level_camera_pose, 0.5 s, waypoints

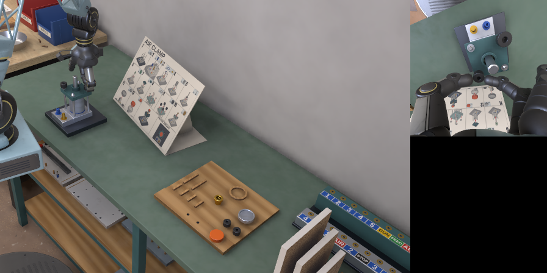R -344 1025 1576, 0 100 0, -42 0 91, 21, tips 0 -23 158, 30 122 159, 0 21 160, -30 118 163. Camera 1187, 6 61 79, 100 -10 0
R414756644500600500458500591021t500500500i500500500m500500500r500500500

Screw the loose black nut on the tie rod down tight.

R414756644500600500418500558021i500502498r500506495
